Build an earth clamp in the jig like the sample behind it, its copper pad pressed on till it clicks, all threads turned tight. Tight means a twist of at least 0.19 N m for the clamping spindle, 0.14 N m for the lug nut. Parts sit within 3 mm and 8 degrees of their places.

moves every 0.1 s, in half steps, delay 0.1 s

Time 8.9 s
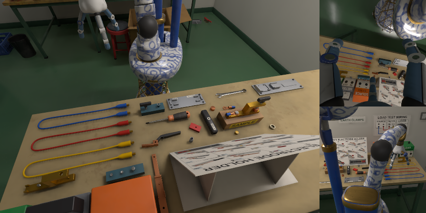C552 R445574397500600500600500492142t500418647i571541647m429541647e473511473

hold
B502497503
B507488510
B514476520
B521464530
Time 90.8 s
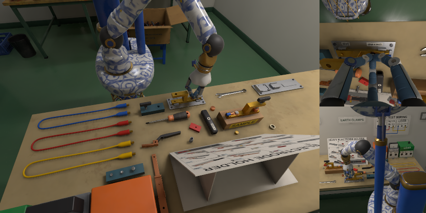C552 R543634373493600499591506460002t500491647i507504646m492505646e501532427

R498514499494616495500t500499500e522524530
R498514499496576499500i502500501
R498514499497532500500i502500501
Rt500498501i503500502
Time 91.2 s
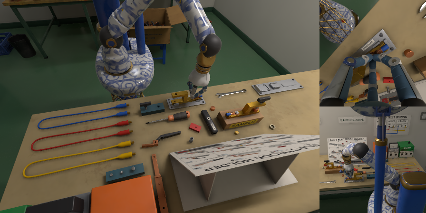C552 R543634373495600499550502413002t500491646i507504645m492505646e504534432

hold
R497512500499510502500
R500512500495550506500i503501503
R502510501491580508500m500500501
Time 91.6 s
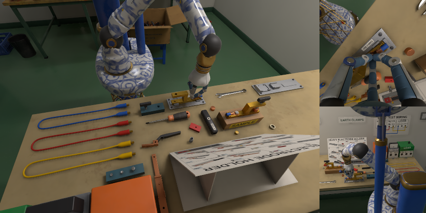C552 R543634373495600499544501410002t500491646i508504646m492505646e504535432

R500498500498522503500e508508512
R497488500507436495500
R497486498511390496500t500499501i503501502m500500499
R500494500510380500500t500501500i499500499e474474469
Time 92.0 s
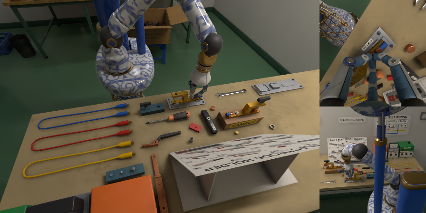C552 R543633373494600499549502413005t500490647i510505648m492505647e505535433

R502508501509378507500
R502516501507394511500
R500518500502478501500e508506496
R497516500496568492500e512510517
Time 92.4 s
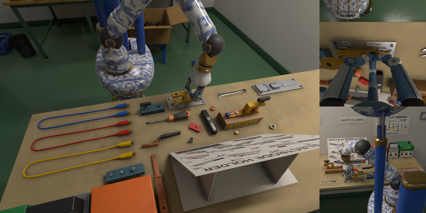C552 R543634373491600498596508472003t500490647i508504646m492505646e501532427

R496514499493612492500e516516528
R498512499493624497500e523526532
R500512500489626504500e533538539
R501510498489608507500m501499501e534540535
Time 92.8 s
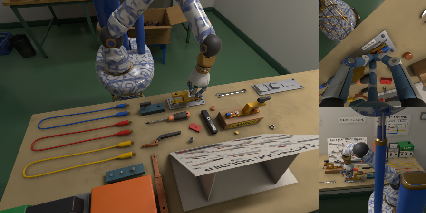C552 R543634373494600499548502413002t500491646i508504646m491505646e504534431

R500498500496526502500t500498501e507508511
R498486499507438495500i501501502
R497486498509390495500
R498494499508380499500i500499500e474472469
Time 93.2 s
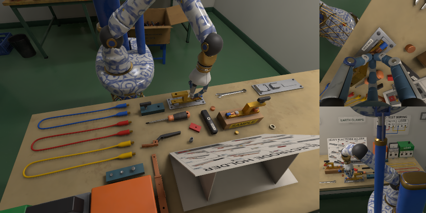C552 R543633373494600499549502413004t500490647i509505647m492504647e505535433

R502508501508378506500t500501499m500500499
R503516502507394511500t500501500
R500518500502478504500e509510495
R497516500495566493500e512512517
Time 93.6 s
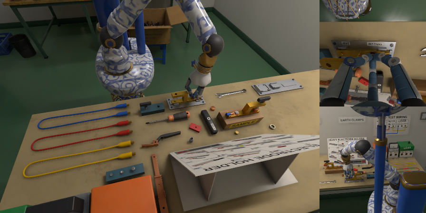C552 R544634373491600498596508472002t500490647i508504646m492504646e501532427

R496514499493612492500e516516528
R497512500493624497500i500501501m499501501e525524533
R500512500490626503500t500499500e533538539
R502510501489610507500m499500501
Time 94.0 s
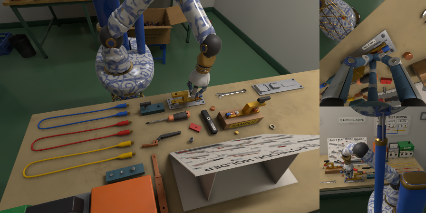C552 R543634373494600499549502413002t500492646i508505646m492505646e504534431

R500498500496526502500t500498501
R498486499507438495500t500498501
R497486498509392495500e467462468
R500494500508380499500e477474471
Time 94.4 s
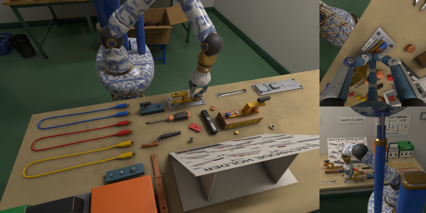C552 R543633373494600499549502413004t500490647i508505647m491505647e505535433

R503508502509378507500t500501500
R502516501507394511500
R500518500500478503500
R497514500496566492500e510510516
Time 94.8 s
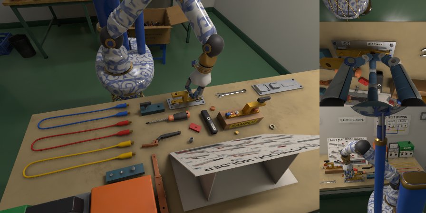C552 R544634373491600498596508472003t500491647i508505646m491505647e502532427

R496514499493614492500i501500500m501500499e518518529
R498512499493624497500e524526534
R500512500489626504500t500499500e533538539
R501510498489610507500e535542536
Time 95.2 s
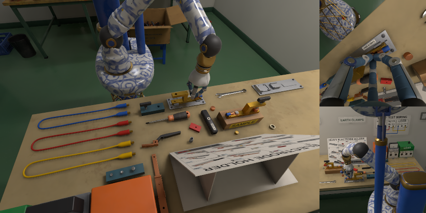C552 R543634373494600499549502413003t500492646i508505646m492506647e504534432

R500498500496528502500t500498501m501499500
R498486499507438495500
R498484499509390495500i500499501
R500492500508380499500e474472469
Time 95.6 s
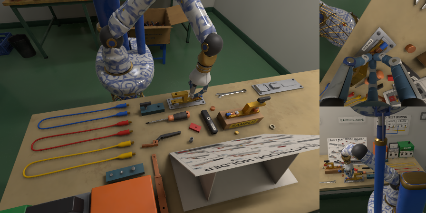C552 R543633373494600499549502413003t500490647i509505646m492505646e505535433

R502508501509378507500t500501500m499500500e491492473
R502518501507394511500e503504477
R500518500502478501500i500500499e508506493
R496516499496568492500e510508513
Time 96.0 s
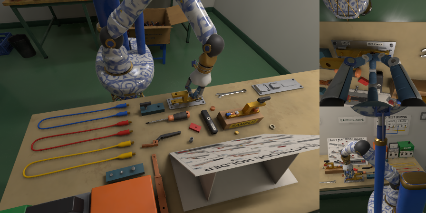C552 R544634373491600498596508472002t500490647i507504646m492505646e502532427

R496514499493612492500i501502501e516516525
R498512499493624497500e522526533
R500512500489626504500t500499501e534538537
R501510498489610507500t500498501e534542535
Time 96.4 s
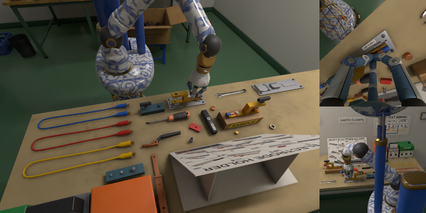C552 R543634373495600499549502413002t500492646i508504646m492505646e504534432

R500498500496528502500i501501502
R498486499507438495500m500499500
R497486498509390495500t500498501
R498494499508380499500t500499500i500499500e475472470
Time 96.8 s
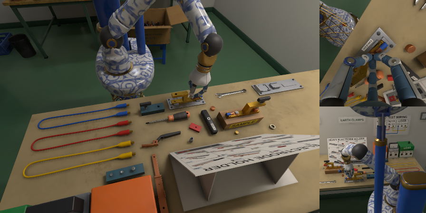C552 R543633373494600499549502413004t500490647i509506648m491505646e505536433

R502508501509378507500t500501500i499499499
R503516502507394511500
R500518500500476503500t500501500
R497514500495566493500e512510517
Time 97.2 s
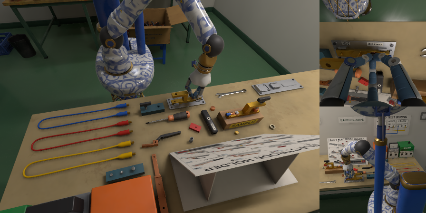C552 R544634373491600498596508472002t500491647i508504646m491504646e502532427

R496514499493614492500e519518531
R498512499493624497500e524526534
R500512500490626503500t500499500e531538538
R500510500489608507500e533540536
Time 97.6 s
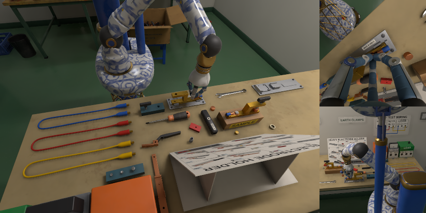C552 R543634373494600499549502413002t500491646i508504646m492505646e504534432

R500498500496528502500e506508512
R497486500507438495500
R497486500509390495500i501500501
R500492500508380499500e475472470
